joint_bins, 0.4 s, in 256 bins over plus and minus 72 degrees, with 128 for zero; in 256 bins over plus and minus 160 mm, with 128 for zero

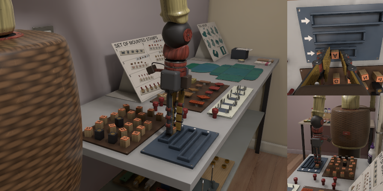R joints 15 40 38 88 1 14 72, 527 -132 35, -1 0 -100, -100 -5 0, 26. Torso joints 418. Camera -181 -488 395, 79 52 -32, 55 -84 1

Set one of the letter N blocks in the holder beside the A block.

127 122 128 133 128 129 129 51 128
